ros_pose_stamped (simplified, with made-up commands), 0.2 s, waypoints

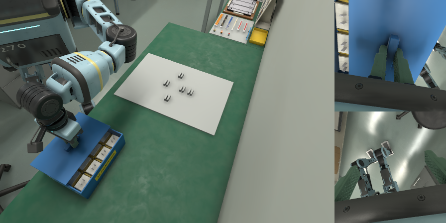R 280 -298 258, 0 0 -100, -26 -97 0, 110. L 589 73 107, 0 0 -100, -77 -64 0, 13. Base. Camera 965 197 682, -51 29 -81, 43 90 5
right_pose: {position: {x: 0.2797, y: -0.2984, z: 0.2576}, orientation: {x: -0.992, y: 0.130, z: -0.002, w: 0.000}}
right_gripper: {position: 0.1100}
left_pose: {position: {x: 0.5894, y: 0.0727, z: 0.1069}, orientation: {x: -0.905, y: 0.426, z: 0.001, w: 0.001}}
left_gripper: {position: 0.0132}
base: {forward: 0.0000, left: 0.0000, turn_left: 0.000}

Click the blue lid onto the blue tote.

right_pose: {position: {x: 0.2797, y: -0.2985, z: 0.2575}, orientation: {x: -0.992, y: 0.130, z: -0.002, w: 0.001}}
left_pose: {position: {x: 0.5964, y: 0.0797, z: 0.1059}, orientation: {x: -0.905, y: 0.426, z: 0.001, w: 0.001}}
left_gripper: {position: 0.0003}
base: {forward: 0.0001, left: 0.0000, turn_left: 0.000}
